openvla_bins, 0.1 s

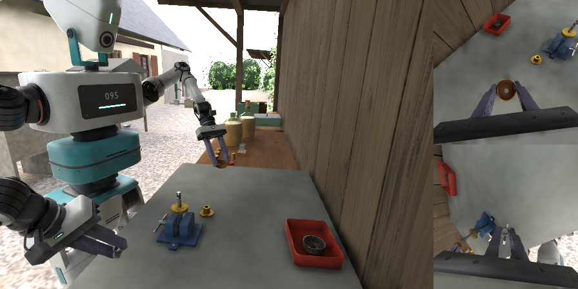R -237 242 546, 41 59 70, -80 60 -4, 22. L 20 75 989, 32 92 -24, -84 16 -51, 52. Base. Camera 473, 0 -96 -28

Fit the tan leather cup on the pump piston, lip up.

128 128 128 128 128 128 0 132 127 110 128 130 128 96 128 128 128
